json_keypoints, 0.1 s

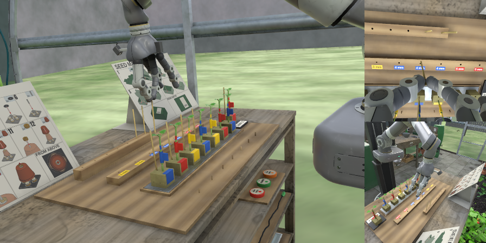R 723 -66 194, -1 -8 -100, 18 -98 8, 0, tips 0 -12 176, 30 105 171, 0 11 179, -30 106 170. Camera -17 679 381, 62 -74 -26, -78 -62 -8
{"arm": {"points": [723.6, -56.0, 313.7, 721.2, -55.8, 193.3, 724.8, -75.4, 194.9], "thumb": [0.0, -12.3, 176.2], "index": [30.3, 105.4, 171.0], "middle": [0.0, 10.6, 178.7], "ring": [-30.3, 105.7, 170.3]}}

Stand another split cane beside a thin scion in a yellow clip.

{"arm": {"points": [684.6, -82.0, 314.5, 682.7, -82.9, 194.1, 686.2, -102.5, 195.8], "thumb": [0.0, -7.2, 174.3], "index": [30.3, 105.3, 171.0], "middle": [0.0, 2.5, 175.8], "ring": [-30.3, 106.1, 170.2]}}
